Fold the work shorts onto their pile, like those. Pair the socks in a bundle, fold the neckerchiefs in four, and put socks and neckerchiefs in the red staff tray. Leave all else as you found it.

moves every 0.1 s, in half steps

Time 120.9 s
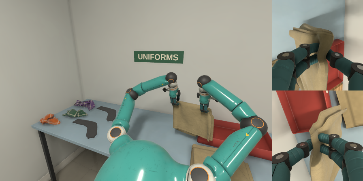C518 R608610472530589535444546431004t500487646i512508645m488509646e623592392 L570610503529589536556454569005t500519645i512497646m488497646e490592502

hold
B499499501
B499496502
B498492503
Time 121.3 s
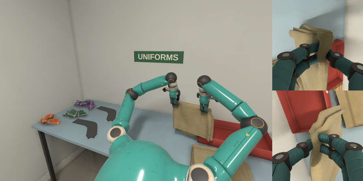C518 R608610471530589535444546431004t500487646i512508645m488509646e623592392 L570610503529589536556454569005t500519645i512497646m488497646e490592502

B496489505
B495485506
B494482508
L501498498 B493479509
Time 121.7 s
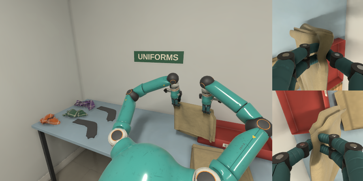C518 R610610467529589536446546430004t500487646i512508645m488509646e626592389 L571610498528589537554454570005t500519645i512497646m488497646e491592496

B492477510
R501498498 B492474511
B491472513
B490469514
